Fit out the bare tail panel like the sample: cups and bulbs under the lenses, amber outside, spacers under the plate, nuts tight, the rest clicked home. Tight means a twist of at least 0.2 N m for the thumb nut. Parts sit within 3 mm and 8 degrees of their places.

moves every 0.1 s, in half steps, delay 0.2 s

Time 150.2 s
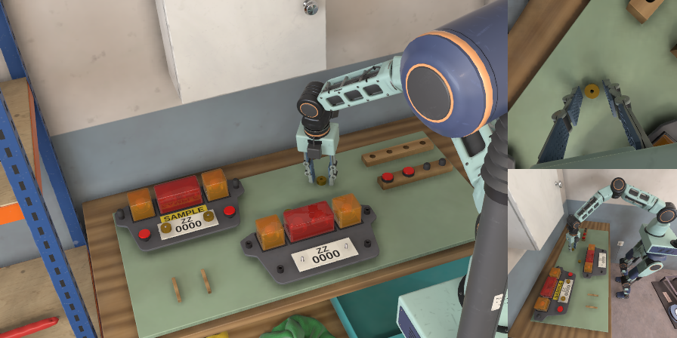C540 R521788580505599516596500470031e579677522

hold
hold
R500500500500500500493
R500500500500500500504
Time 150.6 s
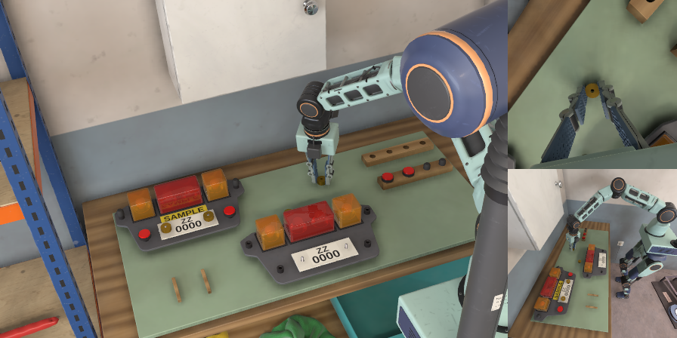C540 R521788580505599516596500470023e579678522

hold
hold
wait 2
R502476499500516500500e500490497
R502448496500536500500e495472491
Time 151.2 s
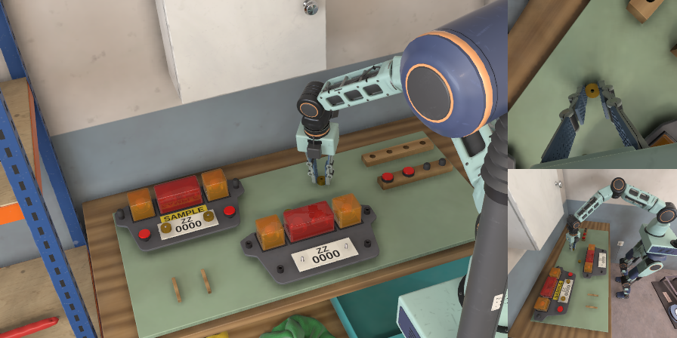C540 R521788580505599516596500470023e579678522

R502432490500564500500e481464487
R503434482500588500500e473464484
R504438470500602500500e474464483
R506442458500604500500e479462481
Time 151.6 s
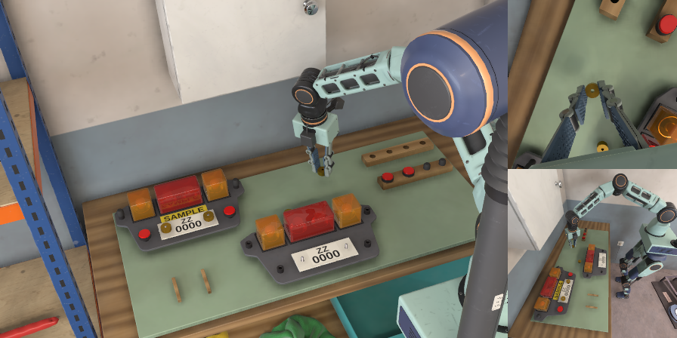C540 R521775578511599512573500432023e576670520

R510454447500602500500e489460481
R509468437500602500500e498464483
R511480433500602500500
R511490430498602501500
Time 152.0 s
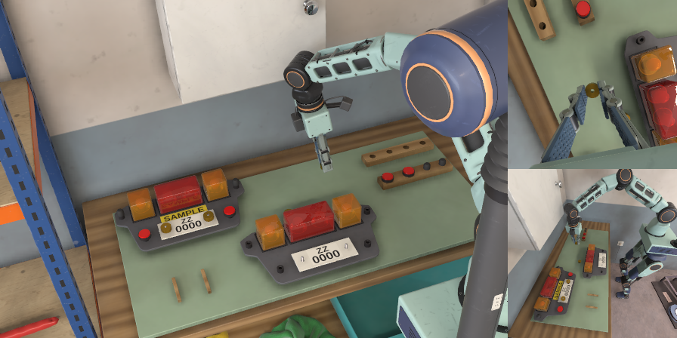C540 R523764565517599499494501400023e574662515

R511496430498604501500
R511500430498604501500
R510500428500604500500
R511500427500604500500e522452470
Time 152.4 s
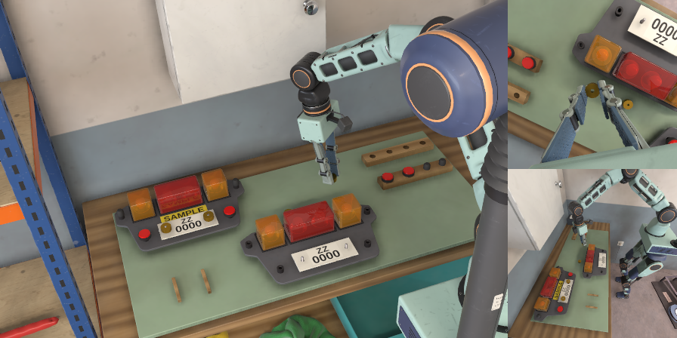C540 R526764549511599487426500433023e576652511

R511500427498604501500
R511500430500602503500
R509500431498602501500
R508502430498602501500
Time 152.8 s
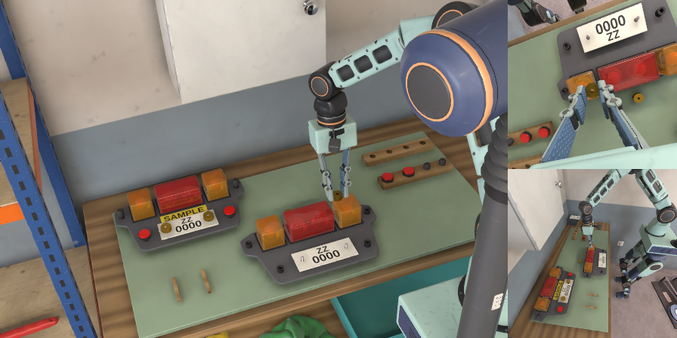C540 R528764536501599483400500495023e580641502

R509508431498602501500
R509514434500602500500
R509526440500600500500
R507536449500594500500
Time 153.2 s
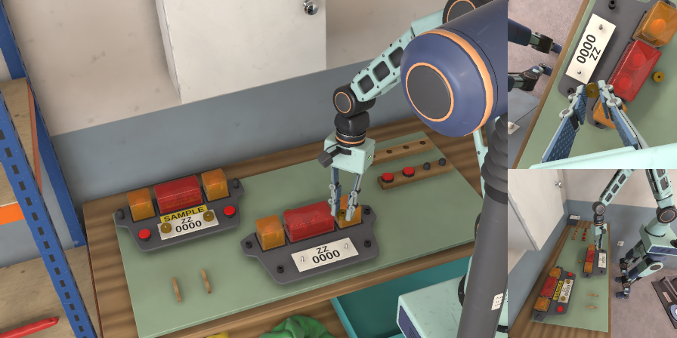C540 R530766520488599487426500567023e580630490

R505536469498568501500
R501528489500536500500
R500518497500514500500
R500508500
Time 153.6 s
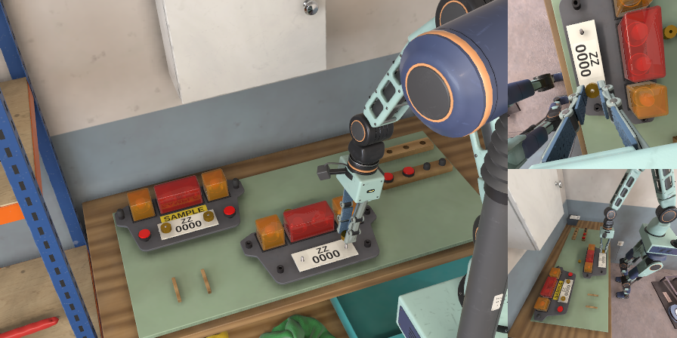C540 R531773513484599495470500595023e575628487

R500502500500500500500
hold
hold
R500506500e505506509
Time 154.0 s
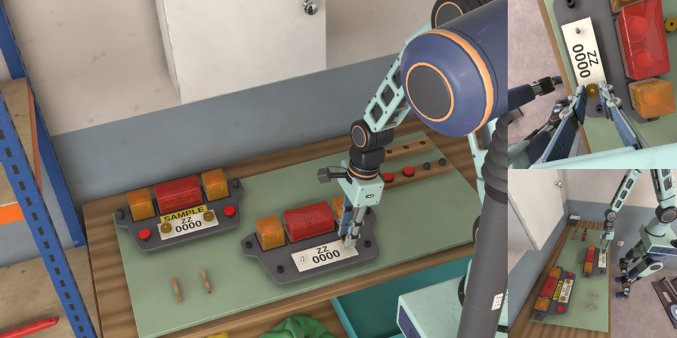C540 R531774513483598495470500595023e574628487

R498510501
R498514501
R500514500
R500516500
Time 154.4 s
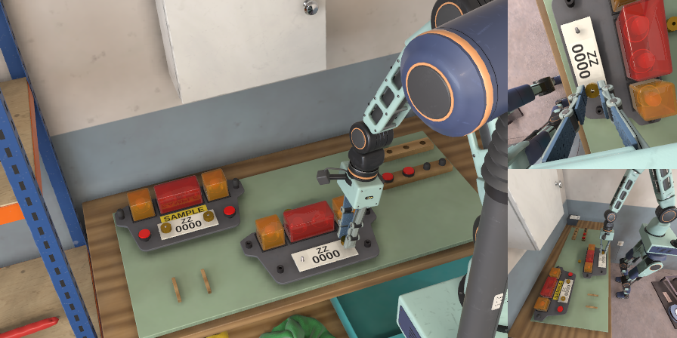C540 R531776513483598495470500595023e574630489

R500516500
hold
R500504500
hold
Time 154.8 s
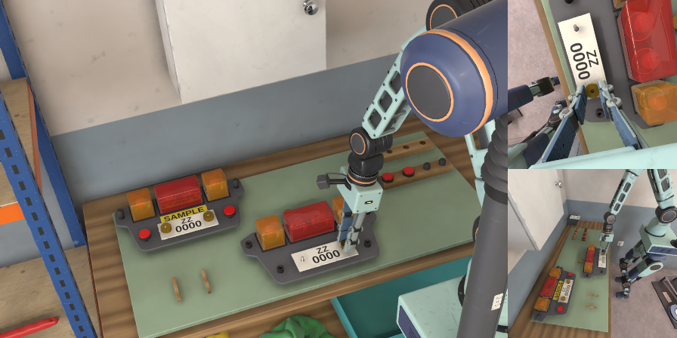C540 R531778513483598495470500595023e573631491

hold
R500504500500500500512
hold
hold
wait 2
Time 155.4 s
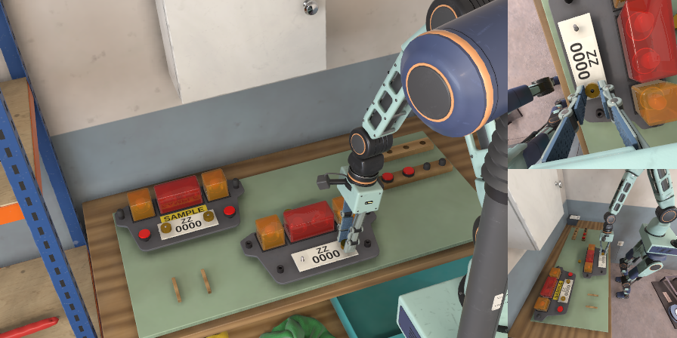C540 R531779513483598495470500595035e573632491

hold
R500500500500500494500
R499498498504500486500
R496498498507500481500
